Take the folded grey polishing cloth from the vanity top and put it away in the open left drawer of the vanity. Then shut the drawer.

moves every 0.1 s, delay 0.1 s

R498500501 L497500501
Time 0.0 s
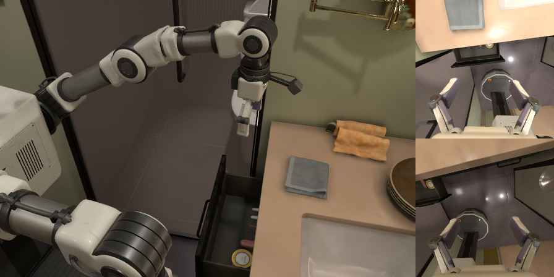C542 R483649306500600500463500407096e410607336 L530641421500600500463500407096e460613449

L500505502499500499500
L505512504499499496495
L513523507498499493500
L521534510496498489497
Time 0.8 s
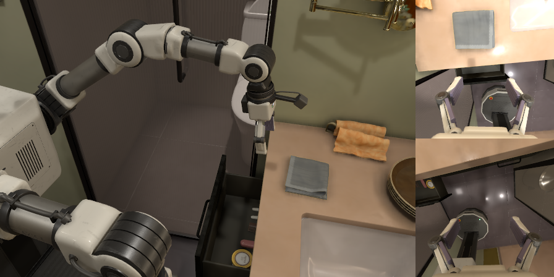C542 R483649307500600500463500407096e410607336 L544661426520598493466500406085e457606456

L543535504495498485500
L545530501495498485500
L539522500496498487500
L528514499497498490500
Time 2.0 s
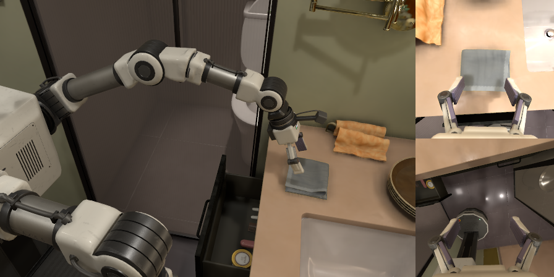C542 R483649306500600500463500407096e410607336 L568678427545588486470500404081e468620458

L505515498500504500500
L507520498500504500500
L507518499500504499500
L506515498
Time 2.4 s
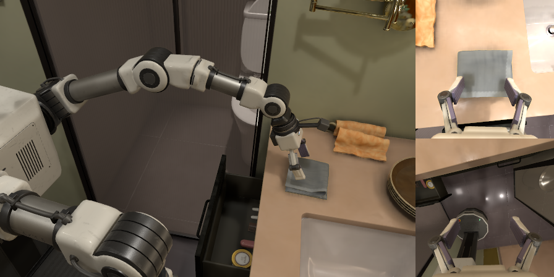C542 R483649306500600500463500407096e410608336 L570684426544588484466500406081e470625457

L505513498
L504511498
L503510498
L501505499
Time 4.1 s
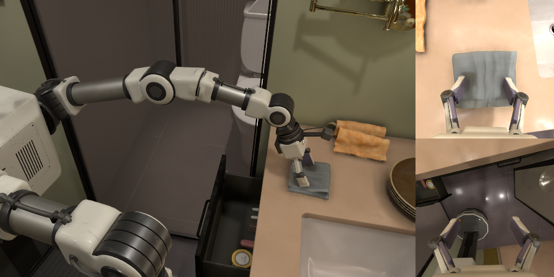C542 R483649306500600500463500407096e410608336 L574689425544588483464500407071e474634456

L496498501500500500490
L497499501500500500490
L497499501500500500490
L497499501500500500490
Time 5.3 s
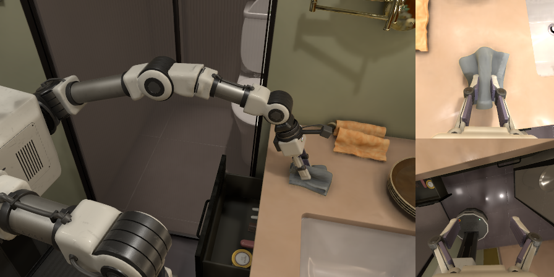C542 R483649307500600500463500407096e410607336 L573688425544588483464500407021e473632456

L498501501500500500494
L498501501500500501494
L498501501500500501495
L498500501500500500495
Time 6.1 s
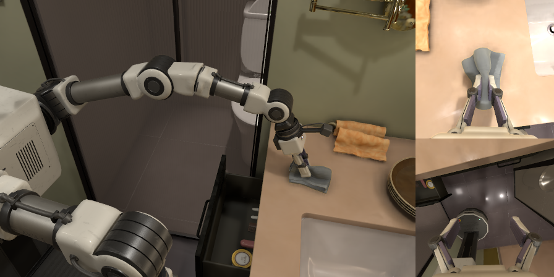C542 R483649307500600500463500407096e410607336 L572686425544588483464500407010e472630457

L491470504
L493478503
L496490501
L498496501
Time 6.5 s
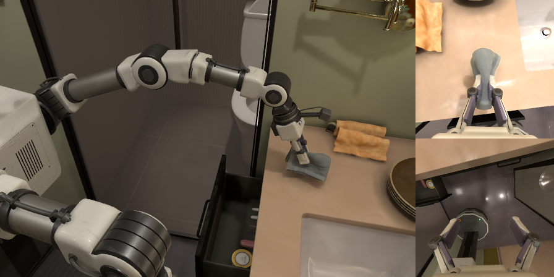C542 R483649307500600500463500407096e410607336 L570675427544588483464500407010e470623458

hold
hold
hold
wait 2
L496498500
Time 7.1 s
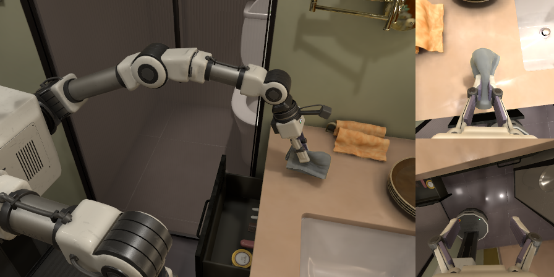C542 R483649307500600500463500407096e410607336 L570674427544588483464500407010e469623458

hold
hold
hold
hold
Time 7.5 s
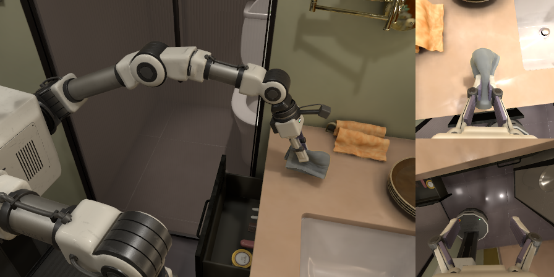C542 R483649307500600500463500407096e410607336 L569673427544588483464500407010e469622458

L491499505499496500500
L482499510499492500500
L470497517499487501500
L463496521499483502500
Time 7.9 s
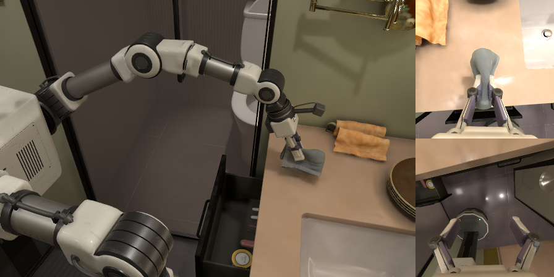C542 R483649307500600500463500407096e410607336 L565674430545588486471499404010e466616460

L459497524499481502500
L459499525500480503500
L460502525500480503500
L461505524499480503500
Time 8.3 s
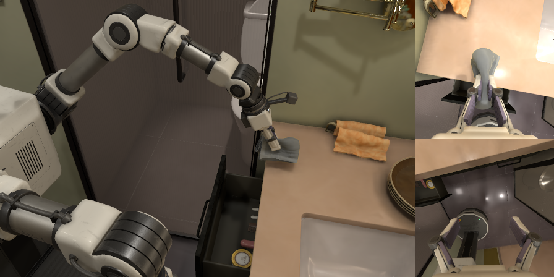C542 R483649307500600500463500407096e410608336 L549673439546589496497497400010e454600465

L462511524499480502500
L464516523499479502500
L467523522499479502500
L472529520500479503500
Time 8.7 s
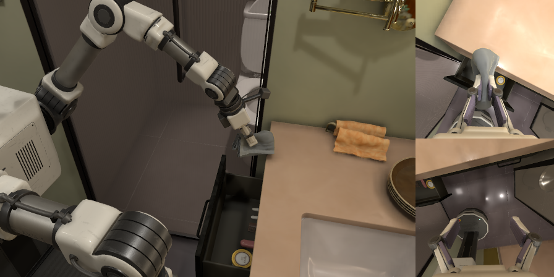C542 R483649307500600500463500407096e410608336 L534679449543590506524495403010e446592470

L478535516500479503500
L483540513499479502500
L488542510499480501500
L492543508499480502500
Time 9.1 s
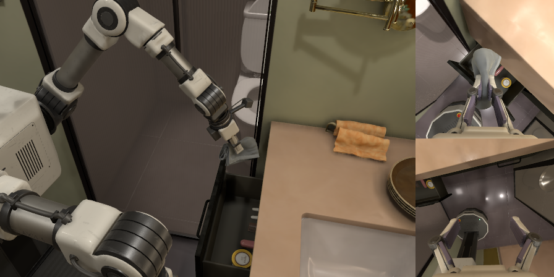C542 R483649307500600500463500407096e410608336 L526694455537591517550495414010e448593470

L496544505499480502500
L500545503499479501500
L501545502499480501500
L501545502499480501500
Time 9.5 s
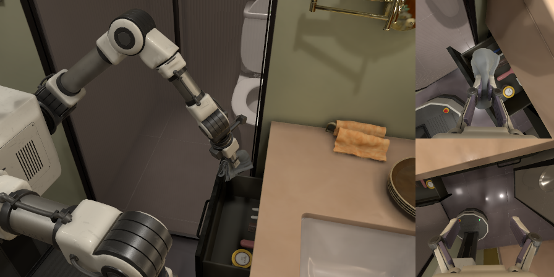C542 R483649307500600500463500407096e410608336 L525712457529592525572496431010e457603465

L501543502499480501500
L501544501499480501500
L502544501498480501500
L502545501498480501500
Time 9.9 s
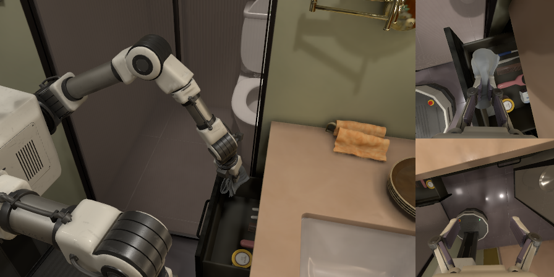C542 R483649307500600500463500407096e410607336 L526731457519593531588497453010e467618459

L503548501499482501500
L504551501499484501500
L508554500499489500500
L512553499
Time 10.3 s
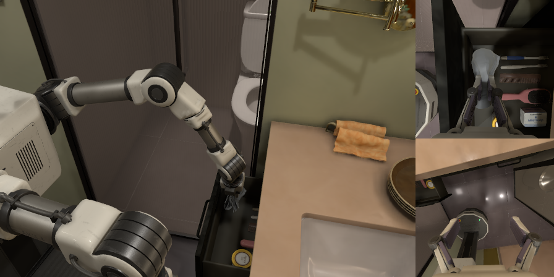C542 R483649307500600500463500407096e410607336 L528752458509594533597499476010e474636456

L513550498
L512544498
L508533499
L503522499
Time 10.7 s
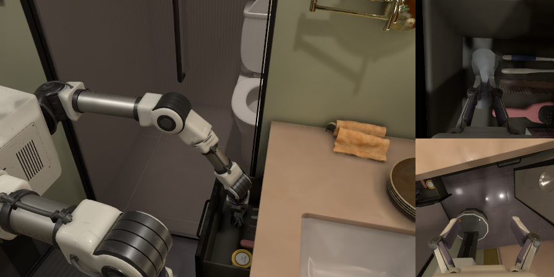C542 R483649307500600500463500407096e410607336 L533772457508594533598499478010e478658454

L499516500
L497515501
L496514501
L496512501500499500512
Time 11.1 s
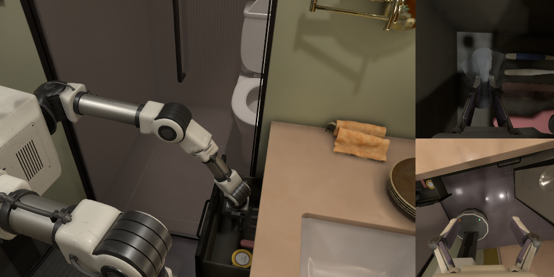C542 R483649307500600500463500407096e410607336 L533779457509594533597498477010e479667453

L497506500
hold
hold
L499501501500500500519
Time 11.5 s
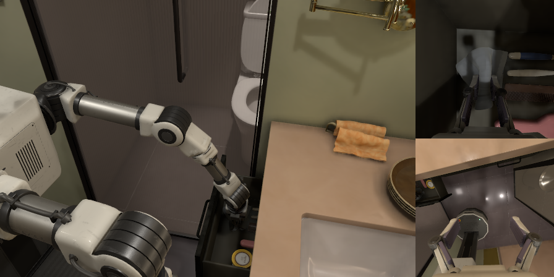C542 R483649307500600500463500407096e410607336 L532781457509594533598498478022e478670453

hold
hold
L499501501
L499501501500500500519
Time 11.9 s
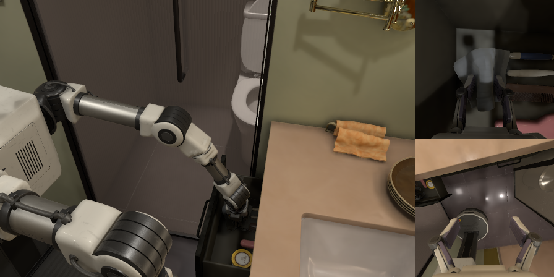C542 R483649306500600500463500407096e410608336 L532782457509594533598498478041e479670453

L498502501
L498503502
hold
hold
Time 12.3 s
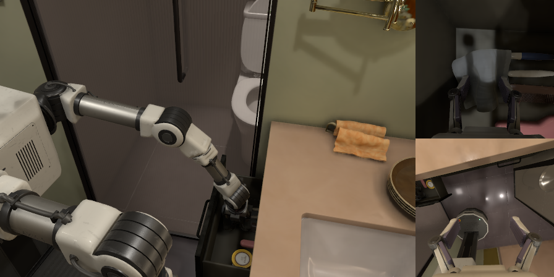C542 R483649306500600500463500407096e410608336 L532782457509594533598498478060e478670453

hold
L499492498499500500500
L498482494497500499494
L497467490494500499500
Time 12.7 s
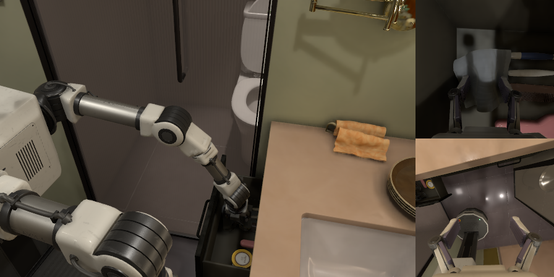C542 R483649307500600500463500407096e410608336 L532781457509594532598498478060e479670453

L496454486492501500478
L496446486491501500500
L496443487490500500476
L497443487490500500500
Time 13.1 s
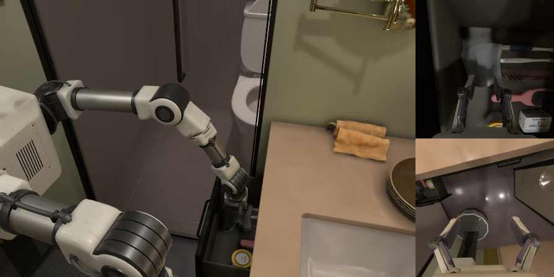C542 R483649307500600500463500407096e410607336 L531763451510597521597495477034e478651454

L496442487490500501474
L490444487490500501500
L481448487490500501500
L467458489489498502500
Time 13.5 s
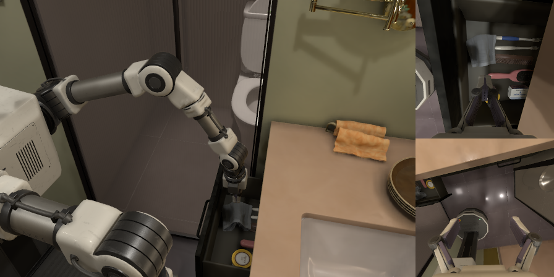C542 R483649307500600500463500407096e410608336 L528740446510599507597492478000e473630459

L455469491488497504500
L447483494488496505500
L444493496488495505500
L445501497489495505500
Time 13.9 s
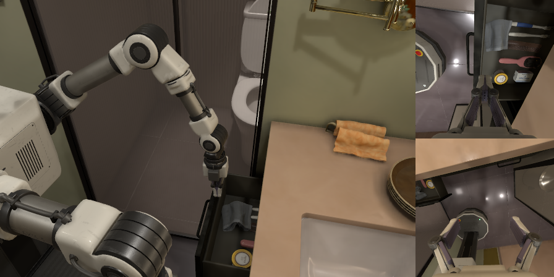C542 R483649307500600500463500407096e410608336 L510730443506599492598492484000e465613465

L449507497489496505500
L464520495490496505500
L479532493490496505500
L495537493491497502500
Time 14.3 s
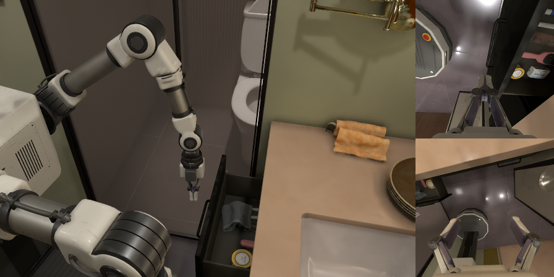C542 R483649307500600500463500407096e410608336 L493735441501597478600496491000e463609470

L506532494492497499500
L514520495493498496500
L519508495494498494500
L518501495495499493500
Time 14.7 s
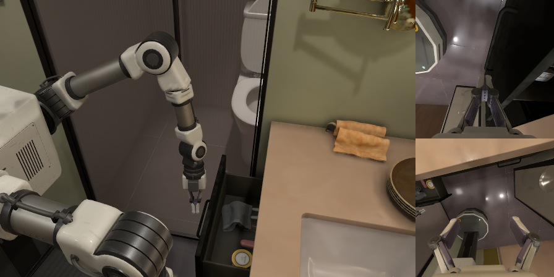C542 R483649307500600500463500407096e410608336 L496747438504595468600494495000e470620470

L516500495496499493500
L515500496496499493500
L517502496495499492500
L526504495493498489500
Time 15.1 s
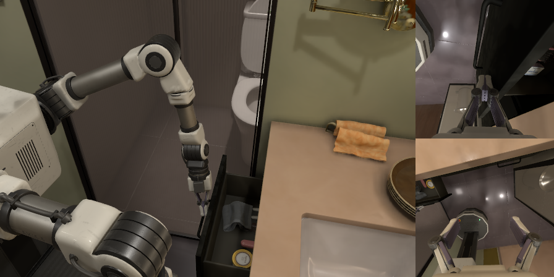C542 R483649307500600500463500407096e410608336 L503747436513592462599485497000e472623471

L536506493492498486500
L542507492491498483500
L542508492491498482500
L542507492490497482500
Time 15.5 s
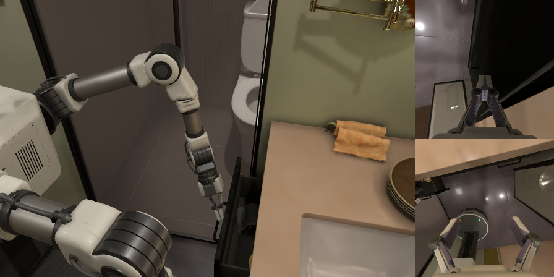C542 R483649307500600500463500407096e410608336 L517750433531582453594466502000e475630472

L541506492491497483500
L537506492492498485500
L533505493493499488500
L525503495495499491500
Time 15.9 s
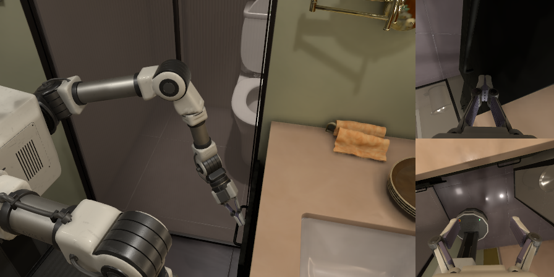C542 R483649307500600500463500407096e410608336 L534753430550567445584447511000e479642470

L517500496497499495500
L512498497
L510498497499500499500
L507498498
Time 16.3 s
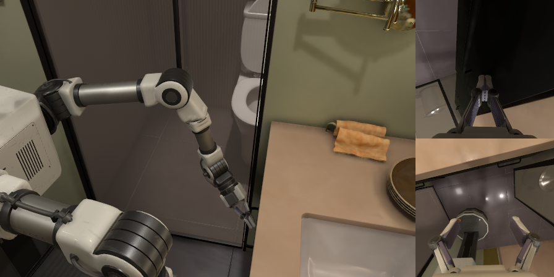C542 R483649307500600500463500407096e410608336 L541754429554562443580442514000e480648469

L502499499500500499500
hold
hold
L495499501
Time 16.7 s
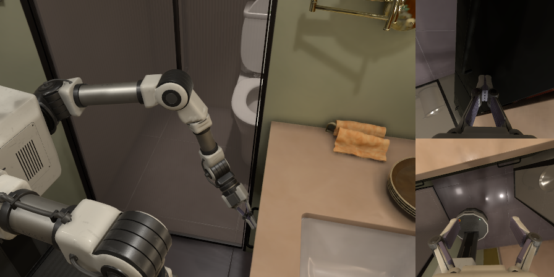C542 R483649307500600500463500407096e410608336 L542754428554561443580442514000e480649469

L487499503500500500533
L476499505
L469498506500500500540
L465499507500500500540
